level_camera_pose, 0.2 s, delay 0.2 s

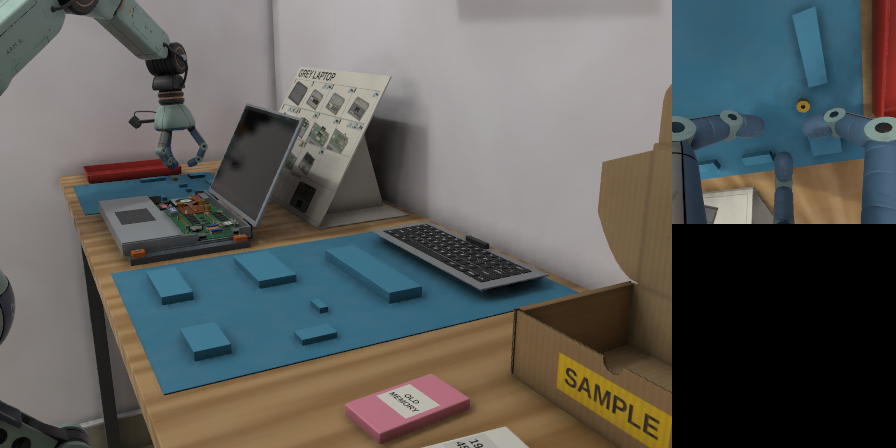R -378 310 1558, 6 100 -8, 37 5 93, 37, tips 0 -28 133, 23 13 133, -22 13 133. Base. Camera 345, 0 28 96, 100 2 0
R405577640506600492537505593037t500500500i500500500m500500500 B500500500

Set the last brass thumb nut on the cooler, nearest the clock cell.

R404578642503600496547503588026t500506500i496497500m504498500
